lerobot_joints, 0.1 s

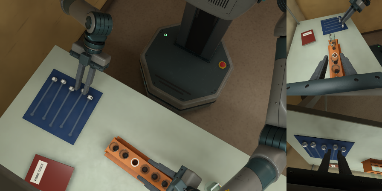R joints 32 42 -38 139 -156 99 54, 575 -239 42, 69 2 -73, -3 100 0, 24. L joints 62 26 -35 76 -89 97 -54, 704 114 140, -5 -69 -72, -100 7 0, 46. Torso joints 645. Camera 714 103 983, -24 -14 -96, -51 86 0
{"right_j1.pos": 31.6, "right_j2.pos": 42.1, "right_j3.pos": -38.1, "right_j4.pos": 138.8, "right_j5.pos": -156.2, "right_j6.pos": 99.1, "right_j7.pos": 53.6, "right_grip.pos": 19, "left_j1.pos": 62.5, "left_j2.pos": 25.9, "left_j3.pos": -35.2, "left_j4.pos": 76.3, "left_j5.pos": -89.3, "left_j6.pos": 96.6, "left_j7.pos": -54.0, "left_grip.pos": 36, "t1.pos": 644.5}

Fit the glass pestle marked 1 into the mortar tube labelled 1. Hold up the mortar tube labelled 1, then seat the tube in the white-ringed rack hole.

{"right_j1.pos": 30.0, "right_j2.pos": 42.4, "right_j3.pos": -38.7, "right_j4.pos": 138.1, "right_j5.pos": -157.8, "right_j6.pos": 97.1, "right_j7.pos": 53.5, "right_grip.pos": 19, "left_j1.pos": 60.6, "left_j2.pos": 25.2, "left_j3.pos": -36.0, "left_j4.pos": 76.6, "left_j5.pos": -90.5, "left_j6.pos": 94.6, "left_j7.pos": -54.7, "left_grip.pos": 36, "t1.pos": 644.6}
